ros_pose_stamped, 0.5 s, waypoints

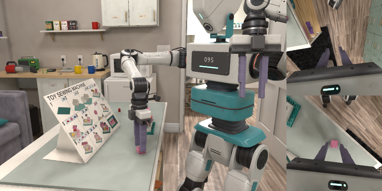R 470 -82 865, 0 0 -100, 25 97 0, 49. L 353 312 1141, 15 13 -98, -68 73 -1, 41. Base. Camera 999 647 1303, -58 -78 -24, -80 60 -2
right_pose: {position: {x: 0.4701, y: -0.0823, z: 0.8647}, orientation: {x: 0.124, y: 0.992, z: -0.001, w: 0.001}}
right_gripper: {position: 0.0486}
left_pose: {position: {x: 0.3535, y: 0.3124, z: 1.1410}, orientation: {x: -0.365, y: 0.926, z: 0.034, w: 0.094}}
left_gripper: {position: 0.0411}
base: {forward: 0.0000, left: 0.0000, turn_left: 0.000}

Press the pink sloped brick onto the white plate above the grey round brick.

right_pose: {position: {x: 0.4708, y: -0.0821, z: 0.8494}, orientation: {x: 0.127, y: 0.992, z: -0.001, w: 0.002}}
left_pose: {position: {x: 0.3533, y: 0.3127, z: 1.1408}, orientation: {x: -0.361, y: 0.928, z: 0.034, w: 0.089}}
